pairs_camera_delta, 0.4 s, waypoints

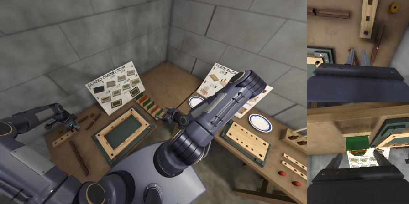R 71 80 783, -58 -13 80, -71 58 -41, 98. L -560 175 752, 0 58 81, -71 -57 41, 20. Base. Camera 768, 0 -58 -81

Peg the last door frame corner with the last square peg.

R: position x=+0 y=+0 z=+0 | L: position x=-56 y=+23 z=-8 rotation rx=+0.0 ry=-0.2 rz=+0.1 | base forward=+0 left=+0 turn_left=+0.0
